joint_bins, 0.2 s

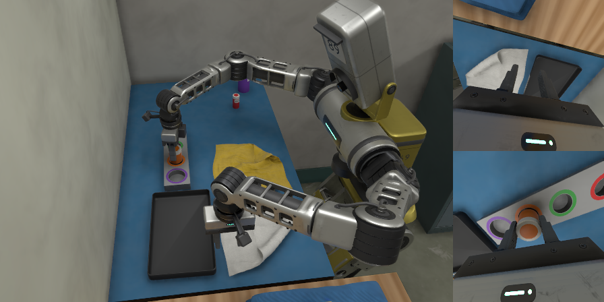R joints 92 38 -95 74 -88 87 -129, 541 -240 844, 0 0 -100, -26 -97 0, 44. L joints 127 46 -123 101 -64 79 -48, 443 220 939, 0 -5 -100, 100 -6 0, 42. Torso joints 307. Base. Camera 555 768 1724, -14 -74 -66, -98 19 0

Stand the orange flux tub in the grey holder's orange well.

126 128 123 128 128 121 128 87 127 128 128 128 127 127 128 97 129 128 128 128
